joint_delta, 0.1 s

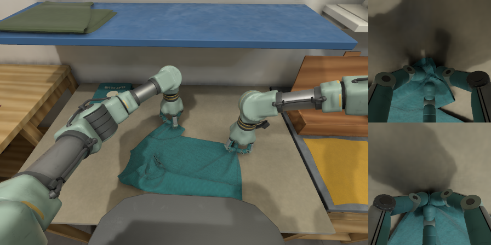R joints 93 33 -121 102 106 -71 -83, 482 -181 12, 0 0 -100, -99 14 0, 3, tips 0 -10 142, 8 4 141, -8 4 141. L joints 67 10 -67 59 98 -113 -139, 605 79 13, 0 1 -100, 76 -64 0, 16, tips 0 18 145, 13 -8 144, -13 -8 144. Torso joints 361. Base. Head 3 49. Camera 105 3 593, 66 3 -75, 5 -100 0

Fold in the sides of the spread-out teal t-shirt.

R497499500498497502500497t500510495i486492491m515492491 L498500499498498503498484t500480490i478513485m522513485 B500500500
